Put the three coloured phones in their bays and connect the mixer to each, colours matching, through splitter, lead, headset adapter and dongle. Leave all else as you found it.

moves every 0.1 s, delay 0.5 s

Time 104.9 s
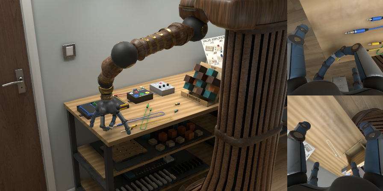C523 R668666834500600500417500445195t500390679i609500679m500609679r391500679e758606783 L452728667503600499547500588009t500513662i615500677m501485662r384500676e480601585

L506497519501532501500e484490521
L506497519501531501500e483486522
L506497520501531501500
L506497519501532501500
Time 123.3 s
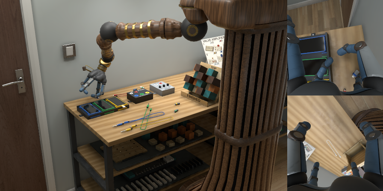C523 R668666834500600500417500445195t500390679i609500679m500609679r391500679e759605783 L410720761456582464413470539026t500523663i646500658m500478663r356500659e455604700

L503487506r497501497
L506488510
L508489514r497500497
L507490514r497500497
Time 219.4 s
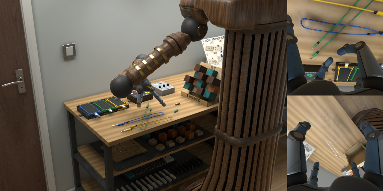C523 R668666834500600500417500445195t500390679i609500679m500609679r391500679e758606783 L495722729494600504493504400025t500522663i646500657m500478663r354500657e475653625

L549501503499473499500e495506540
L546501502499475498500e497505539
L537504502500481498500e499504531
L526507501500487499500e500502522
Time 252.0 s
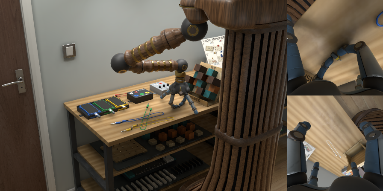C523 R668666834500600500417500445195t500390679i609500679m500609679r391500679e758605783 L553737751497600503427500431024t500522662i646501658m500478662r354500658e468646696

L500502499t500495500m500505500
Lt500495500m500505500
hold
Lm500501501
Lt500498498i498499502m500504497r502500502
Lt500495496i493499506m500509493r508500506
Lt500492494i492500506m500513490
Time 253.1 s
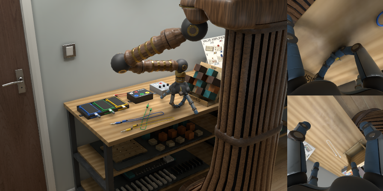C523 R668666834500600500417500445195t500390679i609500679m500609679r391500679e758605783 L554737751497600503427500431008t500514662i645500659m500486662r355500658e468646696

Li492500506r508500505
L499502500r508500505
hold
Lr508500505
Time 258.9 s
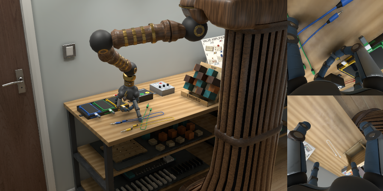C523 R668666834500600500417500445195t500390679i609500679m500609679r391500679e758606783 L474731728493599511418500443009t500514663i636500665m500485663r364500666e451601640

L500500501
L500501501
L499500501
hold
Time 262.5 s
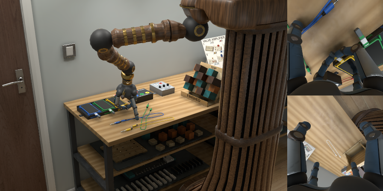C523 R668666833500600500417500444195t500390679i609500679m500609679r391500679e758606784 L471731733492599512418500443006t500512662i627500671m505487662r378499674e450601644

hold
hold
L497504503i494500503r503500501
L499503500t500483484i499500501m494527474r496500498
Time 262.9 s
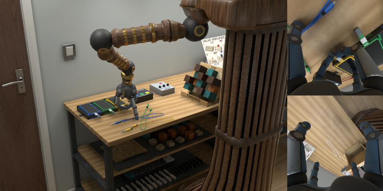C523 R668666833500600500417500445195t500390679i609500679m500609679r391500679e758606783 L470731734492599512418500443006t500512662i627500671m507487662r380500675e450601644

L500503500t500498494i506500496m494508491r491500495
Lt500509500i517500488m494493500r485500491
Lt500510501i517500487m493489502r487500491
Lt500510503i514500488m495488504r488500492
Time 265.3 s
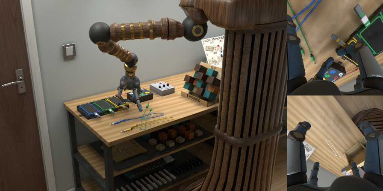C523 R668666834500600500417500445195t500390679i609500679m500609679r391500679e758605783 L477722746494599510413499452020t500520661i643500660m500481661r354500658e449595655

L528495546499512500500e514502553
L529496545499512500500r497500497
L531496544500512500500
L534497541500512500500e521505547
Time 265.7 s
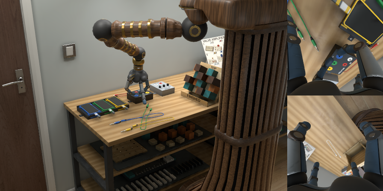C523 R668666834500600500417500445195t500390679i609500679m500609679r391500679e758606783 L490720767495600508405497469022t500521663i644500659m500479662r357500660e449597679

L536498538500512500500r497500497
L538498537500512500500r497500497
L539499537500512500500r497500497e528509543
L539499537500512500500r497500497e530506542
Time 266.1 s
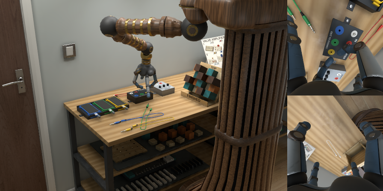C523 R668666834500600500417500445195t500390679i609500679m500609679r391500679e759605783 L502718788495600506401496487022t500521663i644500660m500479663r358500661e456597703

L539499537500512500500r497500497e533508541
L539499537499512500500r497500497e536509540
L539498537500512500500r496500496e537509537
L539499536500512500500e540510536
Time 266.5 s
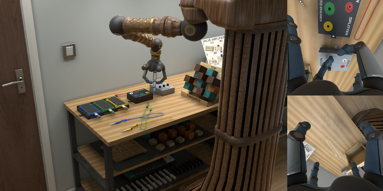C523 R668666834500600500417500445195t500390679i609500679m500609679r391500679e759605783 L519717805497600506400496506022t500521663i644500660m500479663r360500663e466600723

L539499536500512500500r494500495e543509535
L539499537500512500500e545510532
L540498536500512500500e547511529
L542498533501512500500r495500496e549511527
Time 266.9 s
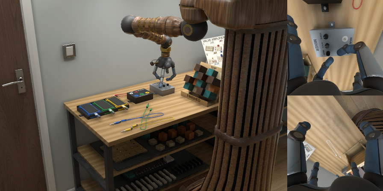C523 R668666834500600500417500445195t500390679i609500679m500609679r391500679e759605783 L537717823497600504403497525022t500521663i644500660m500479663r363500665e481603741

L543498529501512500500r495500496e550510524
L546499524500512500500r495500496e551509520
L549500520500512500500r496500496e554509519
L550500515501512500500r497500497e551508515
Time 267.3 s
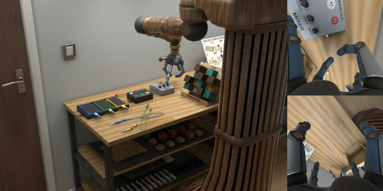C523 R668666834500600500417500445195t500390679i609500679m500609679r391500679e758605783 L555717839498600502410498543022t500521663i644500660m500479663r361500664e499606756

L548501508501512500500e547508511
L544506495501512499500e534508507
L539511484500511499500
L529514480500509499500
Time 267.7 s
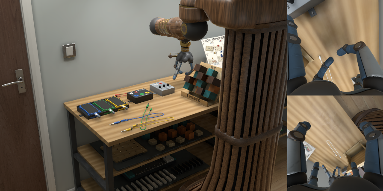C523 R668666834500600500417500445195t500390679i609500679m500609679r391500679e758605783 L575717852499600501419499559022t500521663i644500660m500479663r357500660e521610766

L520514481501506500500
L511512487501503500500
L504508494
hold
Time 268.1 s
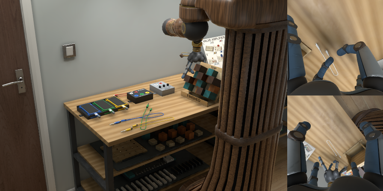C523 R668666834500600500417500445195t500390679i609500679m500609679r391500679e758605783 L596720853500600500432500573022t500521663i644500660m500479663r354500658e540613771

L500500499
hold
hold
hold
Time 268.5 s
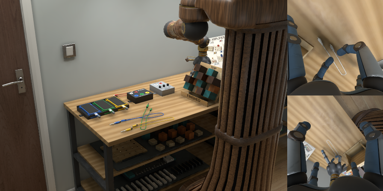C523 R668666834500600500417500445195t500390679i609500679m500609679r391500679e758605783 L604726847499600501438499578022t500521663i644500660m500479663r354500658e543617771

hold
L499498498
hold
hold
L499499498
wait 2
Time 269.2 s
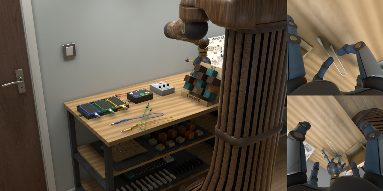C523 R668666834500600500417500445195t500390679i609500679m500609679r391500679e758605783 L604726847500600501438499578022t500521663i644500660m500479663r354500658e543617771

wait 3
L500495498
L500490498
L500481499e499489502
L499472499e497484503
L499462498499501500500e496480503
L500456498e496477503
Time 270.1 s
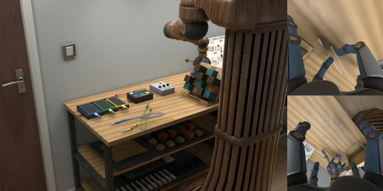C523 R668666834500600500417500445195t500390679i609500679m500609679r391500679e758605783 L604726847500600501438499578022t500521663i644500660m500479663r354500658e542617770

L500452499e495475502
L499451499e495474501
L500450498e497475501
L501450498e499477501
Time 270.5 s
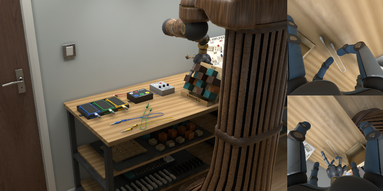C523 R668666834500600500417500445195t500390679i609500679m500609679r391500679e758605783 L604719847500600501438499578022t500521663i644500660m500479663r354500658e540612771

L499450499e498476500
L499451498e499476499
L500455498e503478500
L501459498e503481499
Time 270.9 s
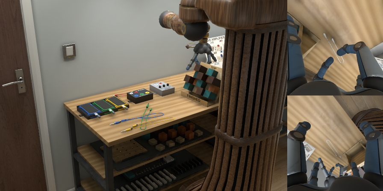C523 R668666834500600500417500445195t500390679i609500679m500609679r391500679e758605783 L604698847500600501438499579022t500521663i644500660m500479663r354500658e535600772

L500469499e505485500
L499480499e504493500
L499490498e504500501
Le504501501
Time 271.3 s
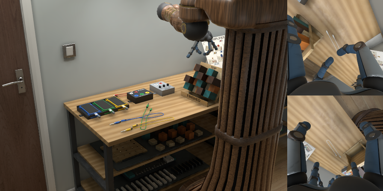C523 R668666834500600500417500445195t500390679i609500679m500609679r391500679e758605783 L604676847500600501438499579022t500521663i644500660m500479663r354500658e532588771

hold
hold
B499499499
B492494489
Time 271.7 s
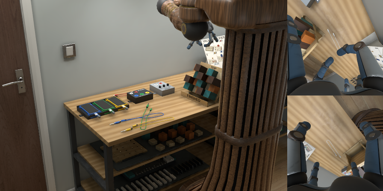C523 R668666834500600500417500445195t500390679i609500679m500609679r391500679e758605783 L604663847500600500438500579022t500521663i644500660m500479663r354500658e532581771

B480486473
L505498497 B469478458
L509497496501500501500 B462474449
B462474449
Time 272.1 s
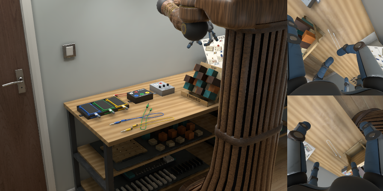C523 R668666834500600500417500445195t500390679i609500679m500609679r391500679e758605783 L604662847500600500438500579022t500521663i644500660m500479663r354500658e532580771

B468478458
B481487474
hold
hold
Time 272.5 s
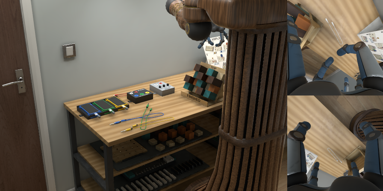C523 R693666825501600500412501453195t500390679i609500679m500609679r391500679e775605768 L631662843501600500446501584022t500521663i644500660m500479663r354500658e548580774

hold
hold
hold
hold
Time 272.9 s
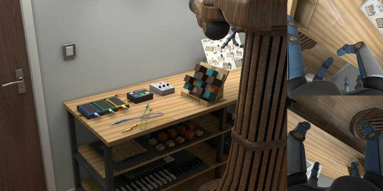C523 R724666809499600500407499463195t500390679i609500679m500609679r391500679e800605743 L665661834499600501456499590022t500521663i644500660m500479663r354500658e576580776

hold
hold
hold
hold
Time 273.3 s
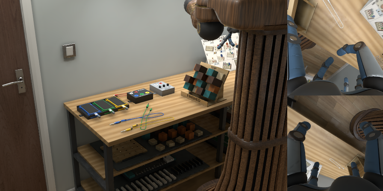C523 R720666811501600500407500462195t500390679i609500679m500609679r391500679e799605744 L659662837501600500455500589022t500521663i644500660m500479663r354500658e574581776

L493499495
L484500492
L470501489500501500500
L458503486500502500500e461499494
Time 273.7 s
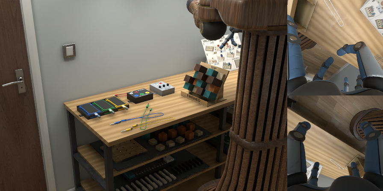C523 R722666810500600500407500462195t500390679i609500679m500609679r391500679e800605742 L662662836500600500455500590022t500521663i644500660m500479663r354500658e575580776

L450504485500502500500e456496491
L448504484e456497489
L448505483499502500500e455499486
L448505483e456500484
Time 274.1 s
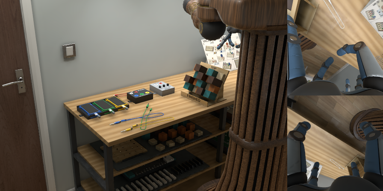C523 R722666810500600500407500462195t500390679i609500679m500609679r391500679e800605743 L656662834500600501456499590022t500521663i644500660m500479663r354500658e571580776

L448504483499502500500e457501482
L449504483e460501481
L448504483499501500500e461502479
L448504484499502501500e462502477
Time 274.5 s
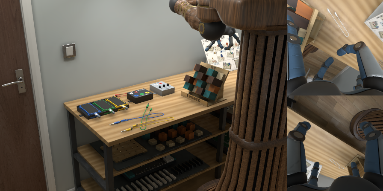C523 R721666811500600500407500462195t500390679i609500679m500609679r391500679e800605743 L634664828500600501458499591022t500521663i644500660m500479663r354500658e550578771

L448505484e465500476
L449505483499501500500e466499474
L449504483499502500500e466502472
L448504483e468502471
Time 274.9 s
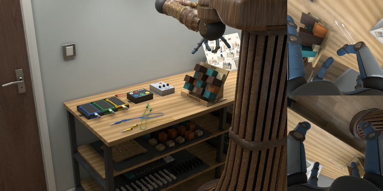C523 R721666810500600500407500462195t500390679i609500679m500609679r391500679e800605742 L612667821501600501461499592022t500521663i644500660m500479663r354500658e529578763

L448505484500502501500e470502470
L448504484e471501468
L448504483500501500500e473501467
L448505483499502500500e475502467
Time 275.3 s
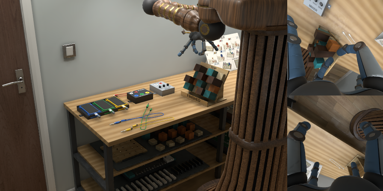C523 R721666811500600500407500462195t500390679i609500679m500609679r391500679e800606742 L588669815501600501463500593022t500521663i644500660m500479663r354500658e511577751

L449505483e478501468
L449504484500501500500e480502468
L448504484500501501500e481503467
L448505483500502501500e483502467
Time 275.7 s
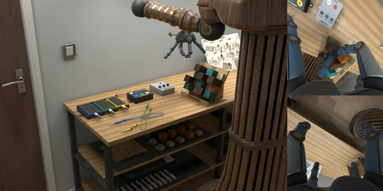C523 R721666810500600500407500462195t500390679i609500679m500609679r391500679e800605742 L565671808500600501465499594022t500521663i644500660m500479663r354500658e496578736

L449505483e485503468
L449505483500501500500e487502469
L449505483500502500500e489503471
L451506485500502501500e491505475
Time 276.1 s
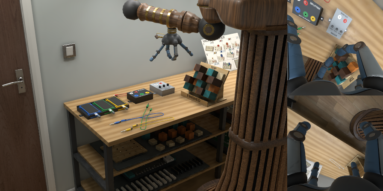C523 R721666810500600500407500462195t500390679i609500679m500609679r391500679e800605742 L542674802501600500468500595022t500521663i644500660m500479663r354500658e485578720

L463510491500501501500e495506486
L479513499500501501500
L502512512500502501500
L522508524
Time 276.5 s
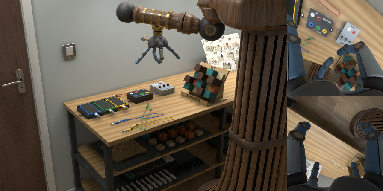C523 R721666810500600500407500462195t500390679i609500679m500609679r391500679e800606742 L519676795501600500471500596022t500521663i644500660m500479663r354500658e477579704

L534504532500502500500e515508543
L538500536500502500500e518503544
L539498536e521503545
L539498536501502501500e523506544
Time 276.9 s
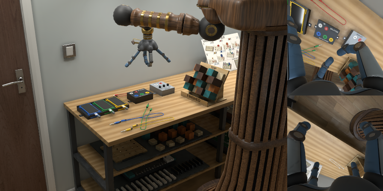C523 R721666810500600500407500462195t500390679i609500679m500609679r391500679e800606742 L506681793500600500473500596022t500521663i644500660m500479663r354500658e474582696

L539499536e525508543
L538500536501502500500e528507543
L538499536e530506541
L539499536501502500500e532506539
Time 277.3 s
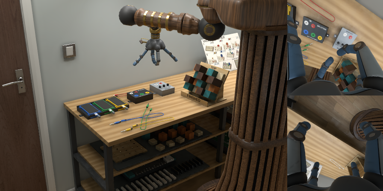C523 R721666811500600500407500462195t500390679i609500679m500609679r391500679e800605742 L521683808500600499476501597022t500521663i644500660m500479663r354500658e480585712

L539499535e534508538
L538499535501502500500e537507537
L539499533e539509536
L541499531501502500500e540508532
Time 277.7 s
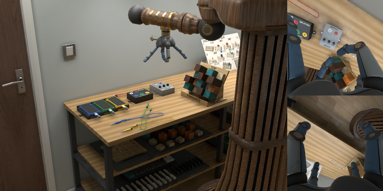C523 R721666810500600500407500462195t500390679i609500679m500609679r391500679e800605742 L538683824500600499478500598022t500521663i644500660m500479663r354500658e491587731

L543499527e541505530
L546499522501502500500e542506528
L548499518e541508524
L549501515501502500500e542507522
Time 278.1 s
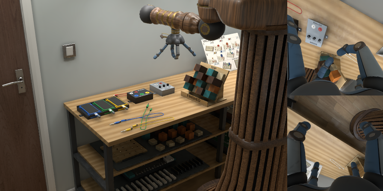C523 R721666810500600500407500462195t500390679i609500679m500609679r391500679e800605742 L556683841500600499481501598022t500521663i644500660m500479663r354500658e507589748

L547507510e539508518
L544516504501502500500e534511513
L540525496
L538531491501502500500
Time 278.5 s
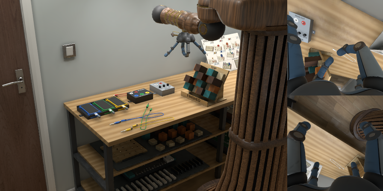C523 R721666811500600500407500462195t500390679i609500679m500609679r391500679e800606742 L576683853500600499484501599022t500521663i644500660m500479663r354500658e525592761

L538535488
L538534488501502499500e523520505
L537535487501502499500e526520506
L537535487e527522504
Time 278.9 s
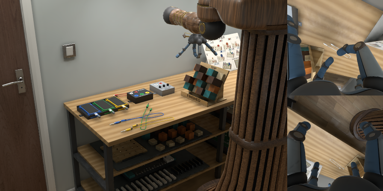C523 R722666811500600500407500462195t500390679i609500679m500609679r391500679e800605742 L597688856500600499486501599022t500521663i644500660m500479663r354500658e541595769

L537534487501502500500e531522504
L534534488e532522503
L527530491501501499500
L519526492
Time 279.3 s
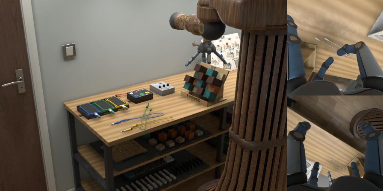C523 R721666810500600500407500462195t500390679i609500679m500609679r391500679e800605742 L614704852500600499489501599022t500521663i644500660m500479663r354500658e551604772

L510516495
L503509497
L500503499
L500500498500501500500
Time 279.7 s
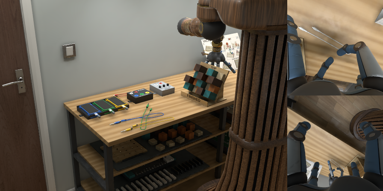C523 R722666810500600500407500462195t500390679i609500679m500609679r391500679e800605742 L630720847500600499491501600022t500521663i644500660m500479663r354500658e563612773

hold
hold
hold
hold
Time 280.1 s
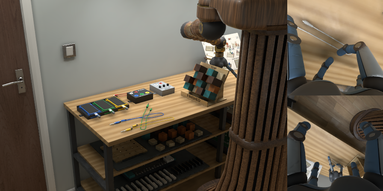C523 R721666810500600500407500462195t500390679i609500679m500609679r391500679e800605743 L634727846500600500491500600022t500521663i644500660m500479663r354500658e568618773

L500499499
L501499499
hold
hold
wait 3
